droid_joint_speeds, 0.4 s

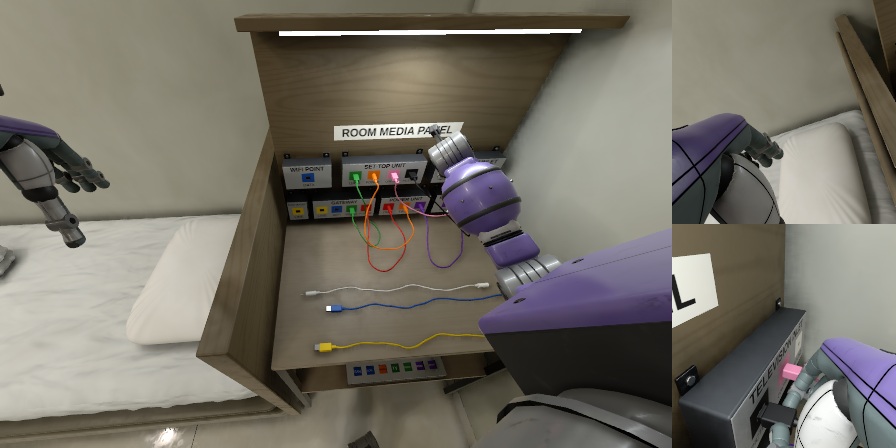R joints 36 42 8 92 -7 -91 103, 483 -594 993, 49 -23 -84, -32 -94 7, 7, tips 20 32 107, 18 61 109, 7 45 63, -10 43 56. L joints 98 45 -50 122 63 -107 61, 466 153 1188, 0 0 -100, -100 0 0, 96, tips 15 12 123, 21 -106 124, 4 -106 125, -13 -107 122. Torso joints 484. Base. Head -27 46. Camera 129 -35 1376, 62 -31 -72, -45 -89 0

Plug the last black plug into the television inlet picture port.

[0.02, 0.00, -0.01, -0.02, -0.01, 0.01, 0.00, 1.00, -0.002, 0.001, -0.004, -0.001, 0.001, 0.003, 0.000, 0.000, 0.000, 0.000, 0.000, 0.000, 0.00, 0.00, 0.00, 0.00, 0.00, 0.00, 0.00, 0.00, 0.000, 0.000, 0.000, 0.000, 0.000, 0.000, 0.000, 0.000, 0.000, 0.000, 0.000, 0.000, 0.000, 0.000, 0.000, 0.000, 0.00, 0.00]
